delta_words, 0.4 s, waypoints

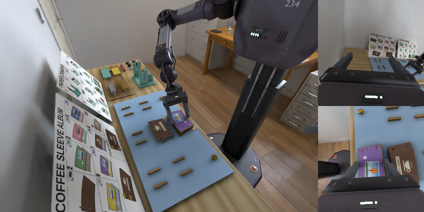R 82 524 530, 23 83 -51, -91 0 -41, 77. L 365 300 188, -98 7 -16, -17 -14 98, 110. Base. Camera 571, -2 64 77, 100 3 0

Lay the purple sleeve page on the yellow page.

R down 4 near 1 close 9 L right 0 B500500500
